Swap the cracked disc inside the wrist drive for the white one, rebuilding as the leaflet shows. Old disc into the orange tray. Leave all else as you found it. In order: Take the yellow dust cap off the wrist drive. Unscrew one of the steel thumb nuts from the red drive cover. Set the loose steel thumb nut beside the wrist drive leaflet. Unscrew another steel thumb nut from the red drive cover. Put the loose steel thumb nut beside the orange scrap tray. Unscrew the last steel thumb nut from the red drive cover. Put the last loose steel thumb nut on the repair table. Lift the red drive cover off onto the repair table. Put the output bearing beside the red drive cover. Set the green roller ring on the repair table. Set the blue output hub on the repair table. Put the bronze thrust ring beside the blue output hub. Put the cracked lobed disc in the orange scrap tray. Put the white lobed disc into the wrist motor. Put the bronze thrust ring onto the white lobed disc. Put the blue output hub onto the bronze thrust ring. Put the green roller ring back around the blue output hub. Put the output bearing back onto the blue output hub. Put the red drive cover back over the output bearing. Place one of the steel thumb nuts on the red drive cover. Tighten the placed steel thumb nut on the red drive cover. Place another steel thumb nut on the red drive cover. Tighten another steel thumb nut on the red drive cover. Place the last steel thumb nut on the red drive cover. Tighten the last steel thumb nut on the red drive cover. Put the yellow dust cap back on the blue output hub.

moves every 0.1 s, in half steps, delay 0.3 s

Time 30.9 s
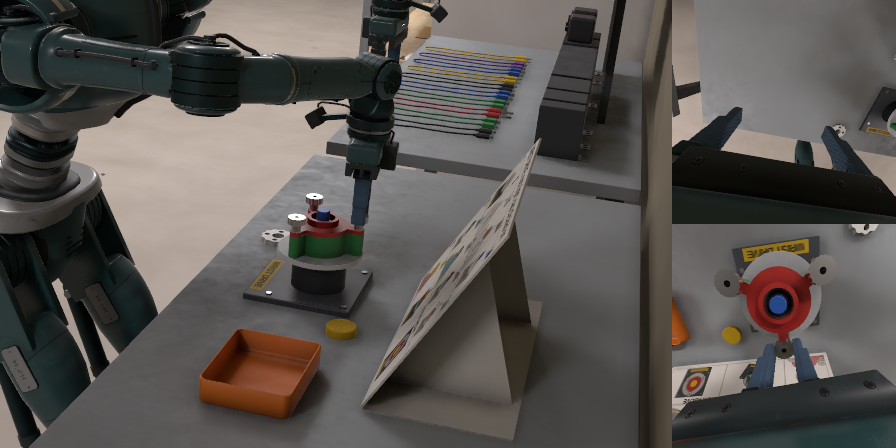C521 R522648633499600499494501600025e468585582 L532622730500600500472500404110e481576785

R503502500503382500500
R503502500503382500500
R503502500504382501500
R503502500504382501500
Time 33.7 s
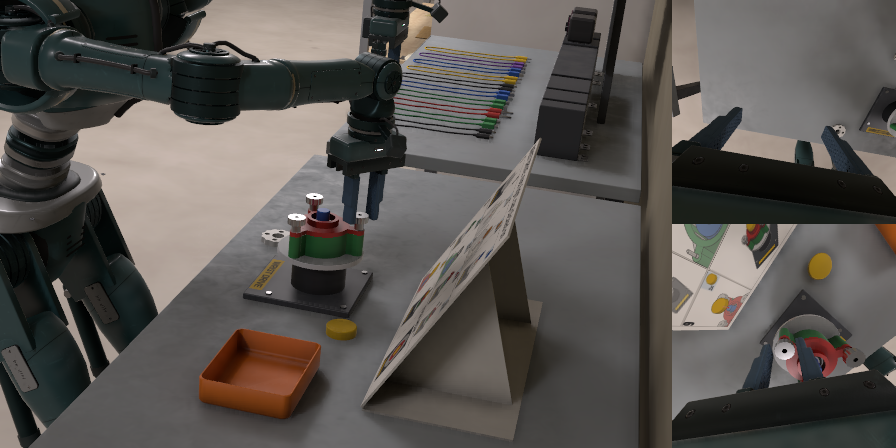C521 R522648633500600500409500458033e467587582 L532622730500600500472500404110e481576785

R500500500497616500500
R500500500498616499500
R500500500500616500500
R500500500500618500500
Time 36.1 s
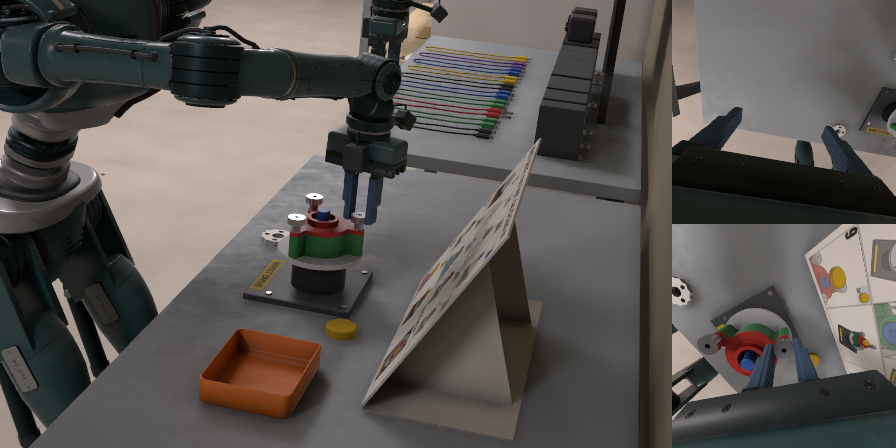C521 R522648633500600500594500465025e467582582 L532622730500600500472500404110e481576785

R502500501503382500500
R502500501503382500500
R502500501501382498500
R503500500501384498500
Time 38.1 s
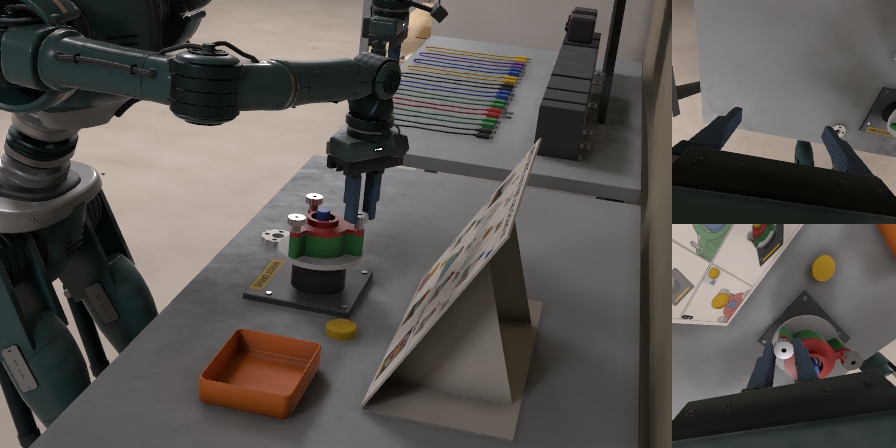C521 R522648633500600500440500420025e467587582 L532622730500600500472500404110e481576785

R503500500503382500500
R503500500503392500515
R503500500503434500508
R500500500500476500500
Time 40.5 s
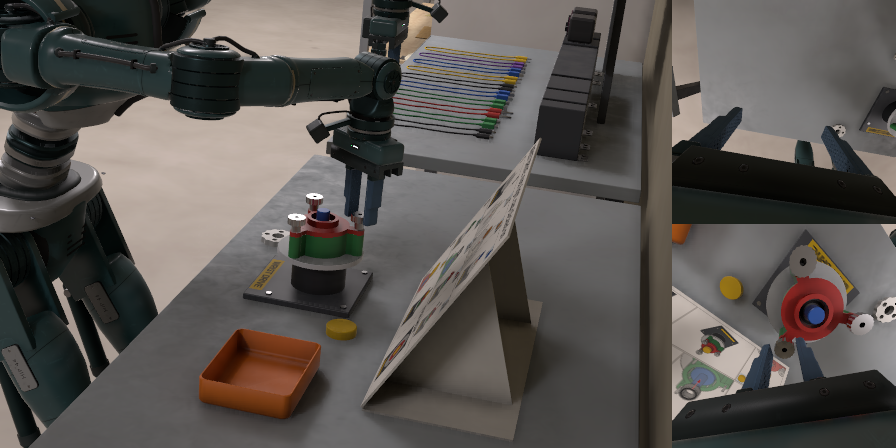C521 R522648633500600500456500590033e467585582 L532622730500600500472500404110e481575785

R500498500497618500500
R500500500497616500500
R500500500500616500500
R500500500500616500500
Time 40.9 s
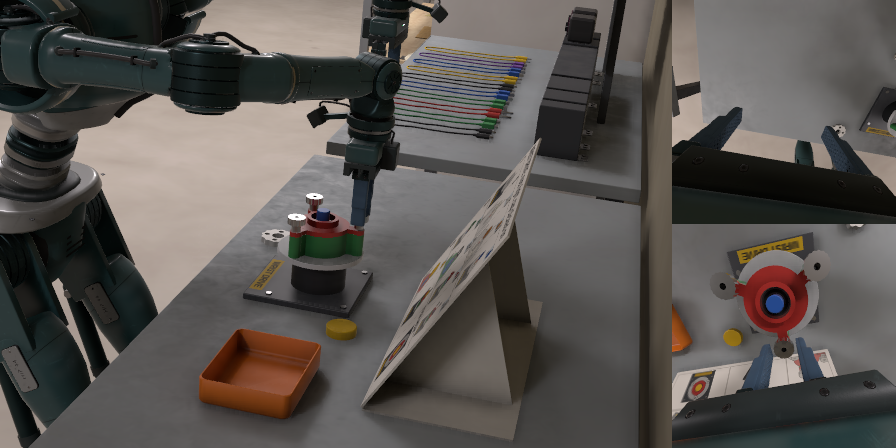C521 R522648633500600500543500590033e467584582 L532622730500600500472500404110e481576785

R500500500499618502500
R499500502499616502500
R500500500498616499500
R500500500498610499481
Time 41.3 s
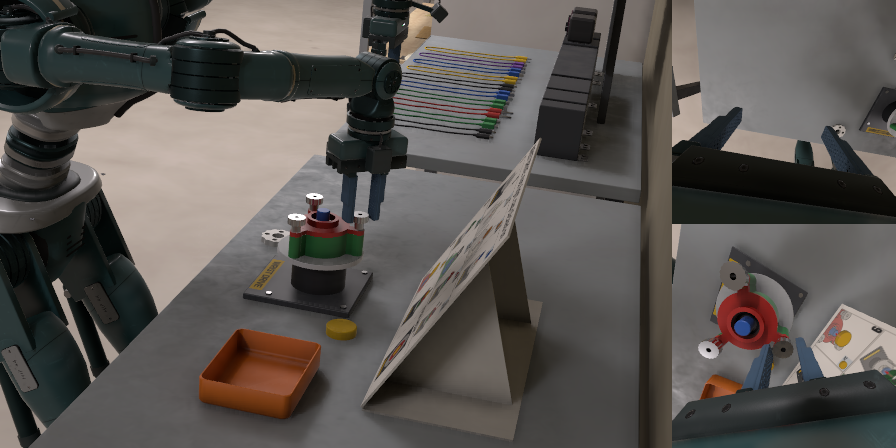C521 R522648633500600500597500525033e467583582 L532622730500600500472500404110e481576785

R500500500499570502500
hold
hold
hold
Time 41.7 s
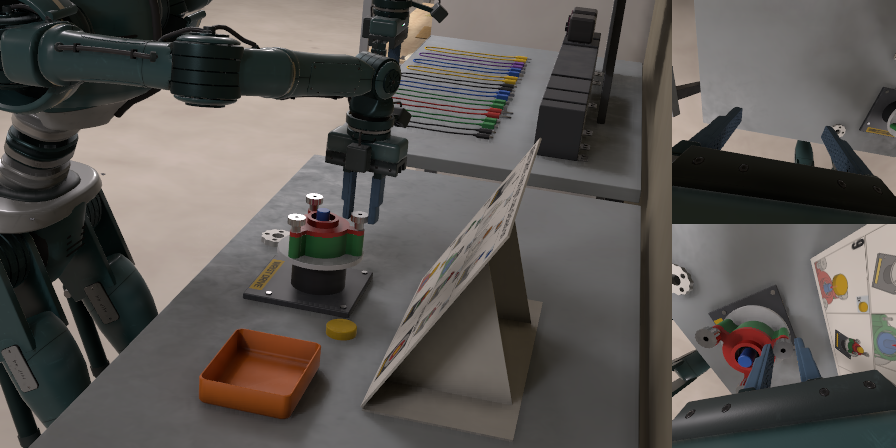C521 R522648633500600500588500453025e467582582 L532622730500600500472500404110e481576785

hold
R503500500501450498500
R503500500503402500500
R503500500503384500500
R503500500501382498500e500498500
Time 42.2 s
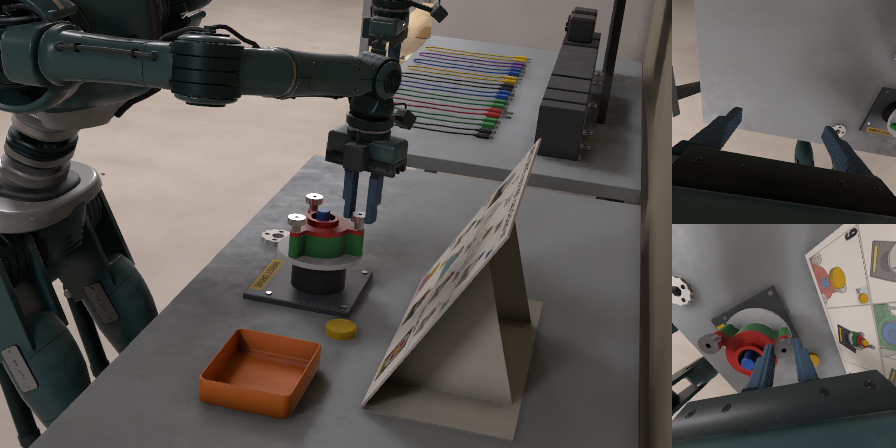C521 R522648633500600500594500466025e467582582 L532622730500600500472500404110e481576785

R503500500501380498500
R503500500501380498500
R503500500501380498500
R503500500503382500500
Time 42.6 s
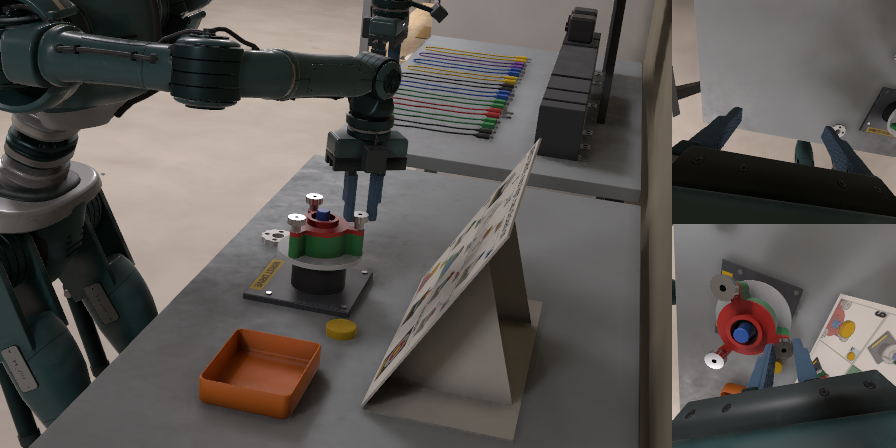C521 R522648633500600500587500549025e467582582 L532622730500600500472500404110e481576785

R503500500503380500500
R503500500501380498500
R503500500501382498500
R503500500503382500500
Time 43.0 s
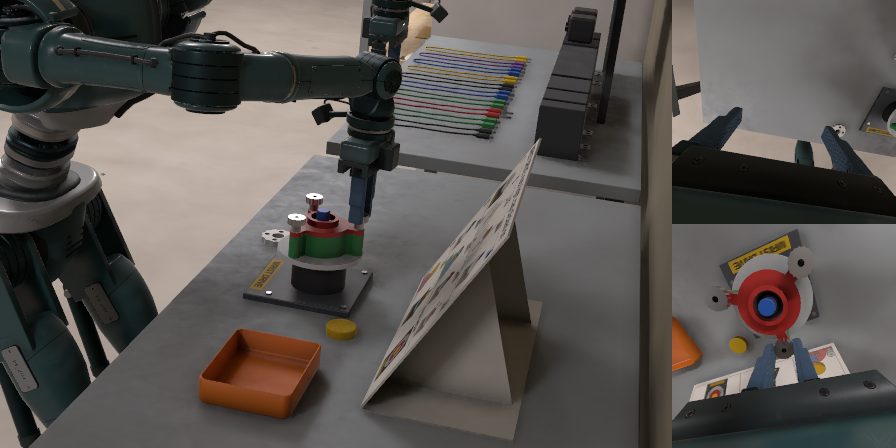C521 R522648633499600500516500599025e468584582 L532622730500600500472500404110e481576785

R503500500503380500500
R503500500503382500500
R501500498503382500500
R501500498503380500500e498500496
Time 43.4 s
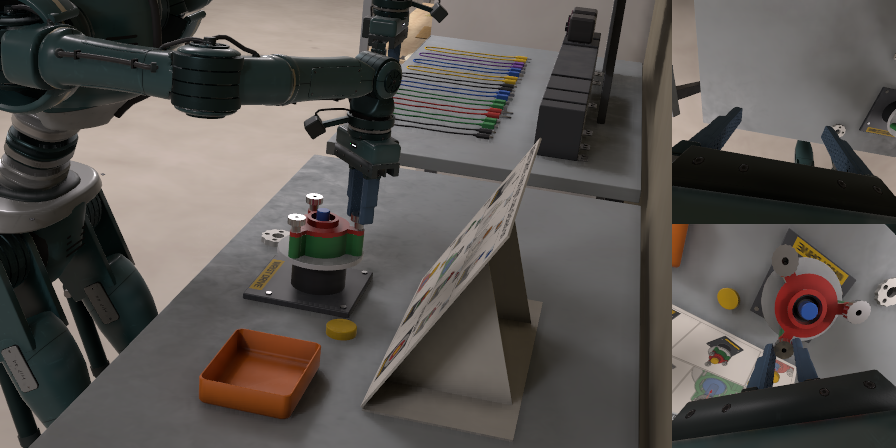C521 R522648633499600499434500575025e468585582 L532622730500600500472500404110e481576785

R503500500503382500500
R503500500502382501500
R503500500502382501500
R501498498502382501500
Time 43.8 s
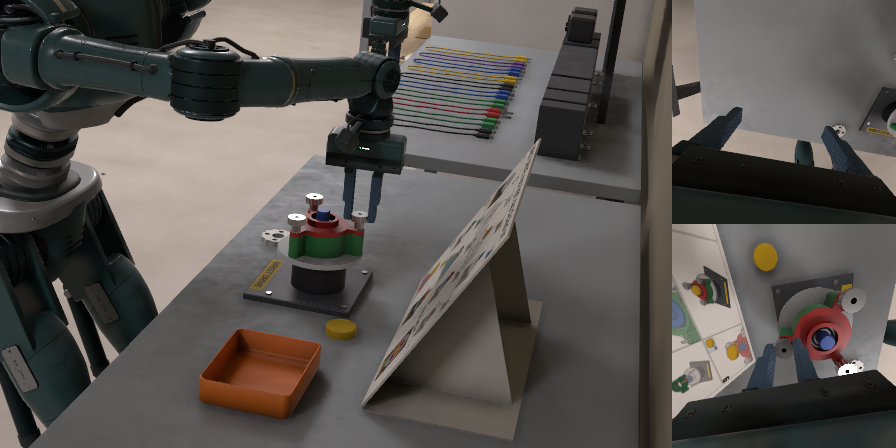C521 R522648633500600500400500496025e467586582 L532622730500600500472500404110e481575785

R501498498502382501500
R503498500502382501500
R503498500501382498500
R503498500501382498500
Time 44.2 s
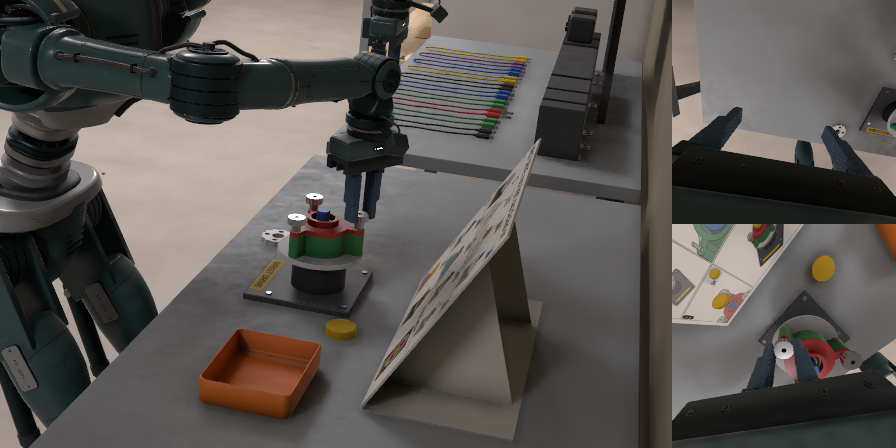C521 R522648633500600500440500420025e467587581 L532622730500600500472500404110e481576785

R503498500501382498500
R503498500501392498515
R503498500501432498508
R500500500502476501500
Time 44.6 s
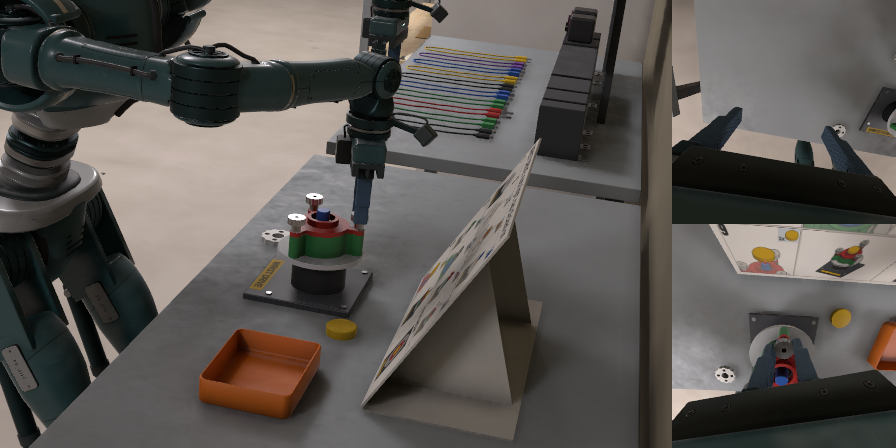C521 R522648633500600500524500403025e467588582 L532622730500600500472500404110e481575785

hold
hold
R500500500
hold
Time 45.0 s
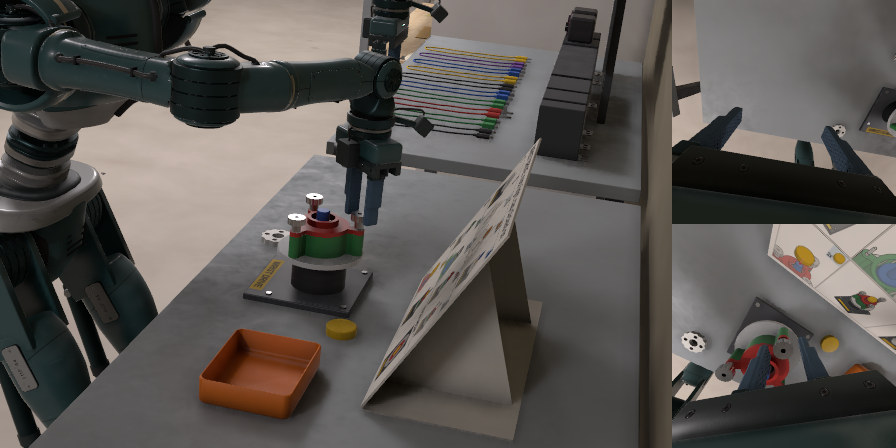C521 R522647633499600500553500415040e467588582 L532622730500600500472500404110e481575785

hold
R500500500500508500500
R500500500498550499500e498492499
R500500500498594499500
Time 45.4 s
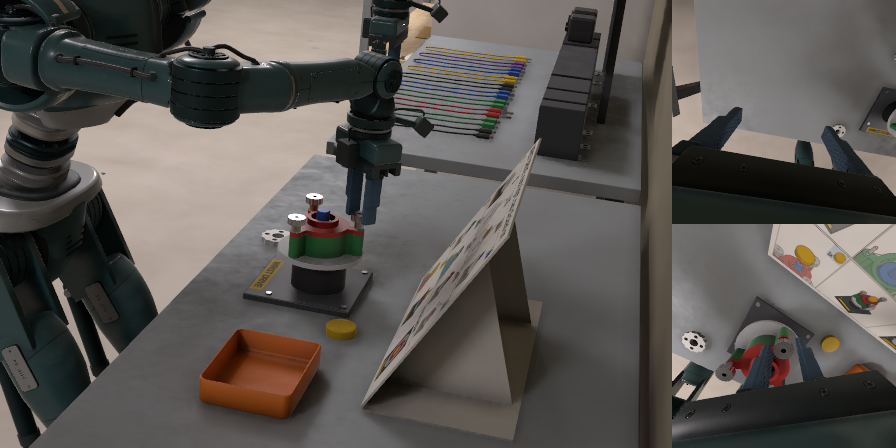C521 R522647633499600500552500415033e467588582 L532622730500600500472500404110e481575785

R500500500500614500500
R500500500500618500500
R500500500499618502500
R500500500499616502500
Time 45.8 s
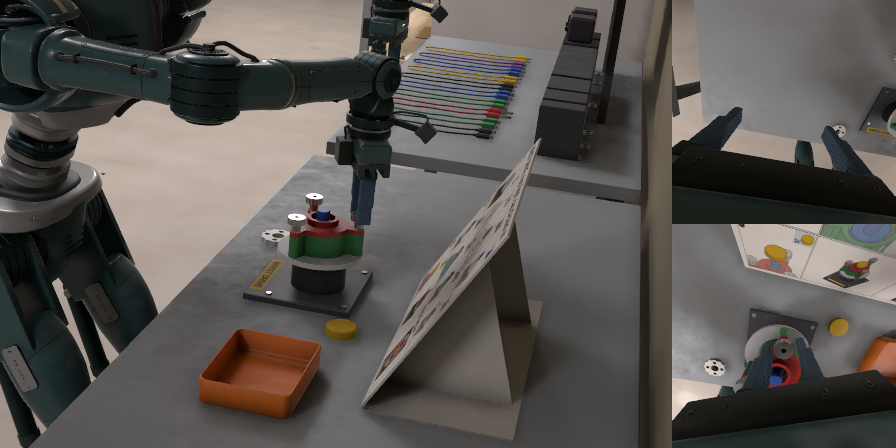C521 R522647633500600500496500400033e467587581 L532622730500600500472500404110e481576785

R500500500498616499500
R500500500498618499500
R500500500500618500500e498488499
R500500500500618500500
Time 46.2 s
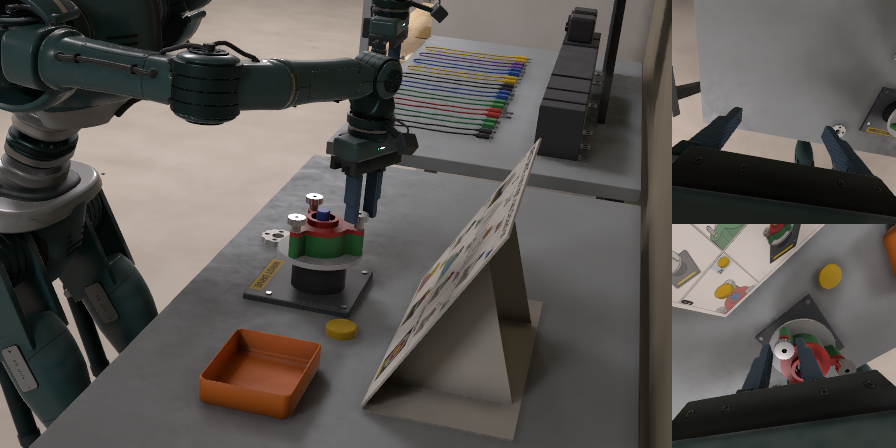C521 R522647633500600500420500440033e467587582 L532622730500600500472500404110e481576785

R500498500499618502500
R500500500499618502500
R500500500500616500500
R500500500498608499481
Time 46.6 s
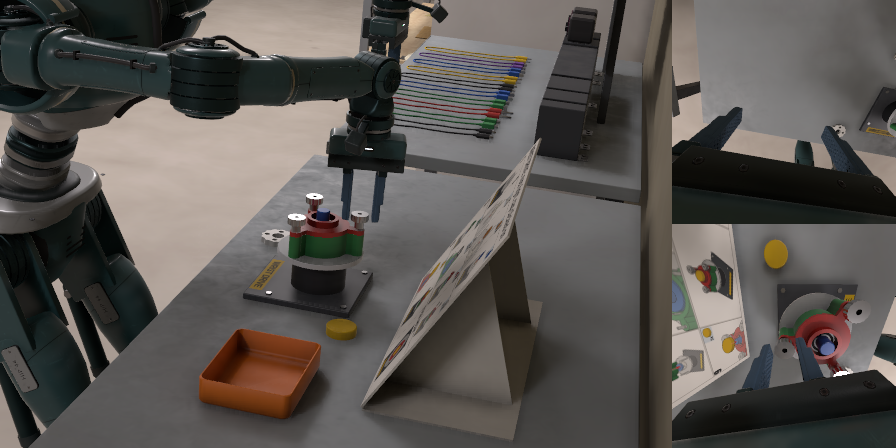C521 R522647633500600500403500525033e467585582 L532622730500600500472500404110e481576785

R500500500497568500500
R500500500500524500500
hold
R501500498500492500500
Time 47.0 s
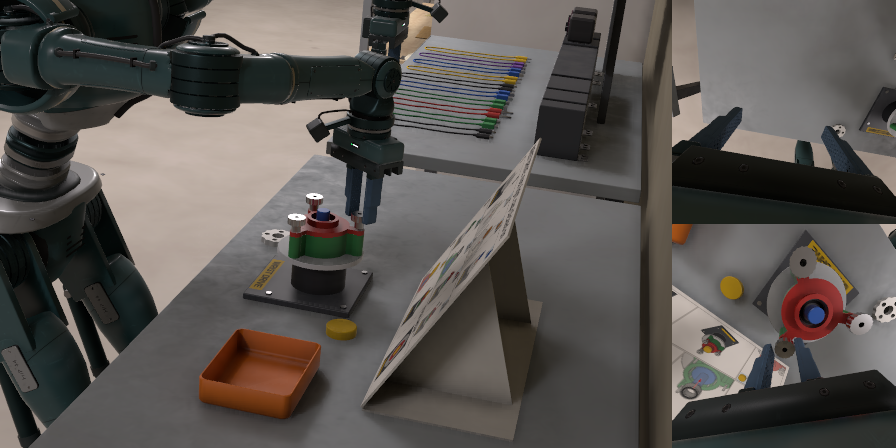C521 R522647633500600500445500583026e467584582 L532622730500600500472500404110e481576785

R501500498500450500500
R501500498500406500500
R501500498500384500500
R501500498503382500500
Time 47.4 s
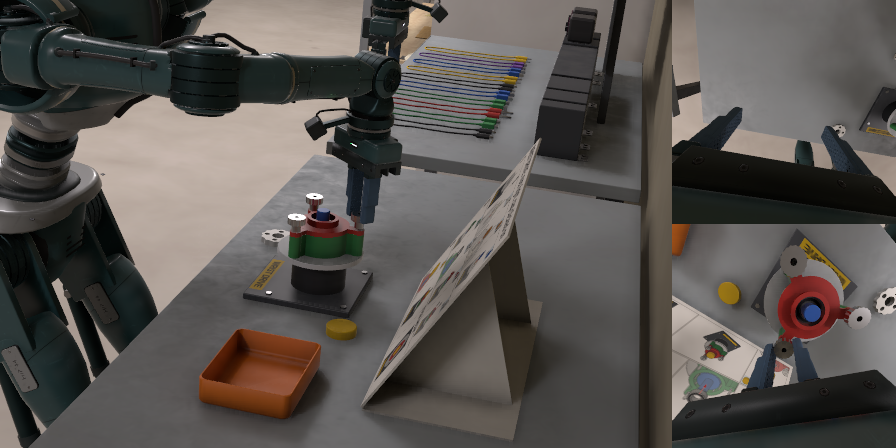C521 R522647633500600500434500575025e467585582 L532622730500600500472500404110e481576785

R503500500503382500500
R503500500500384500500
R503500500500382500500
R501500498503382500500
